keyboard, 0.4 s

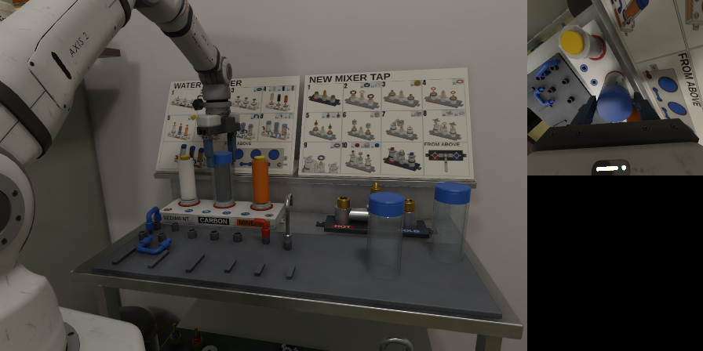R -119 187 899, 0 100 0, 65 0 76, 67. Camera 343, -1 25 97, 100 4 0

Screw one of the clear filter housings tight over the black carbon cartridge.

> q49
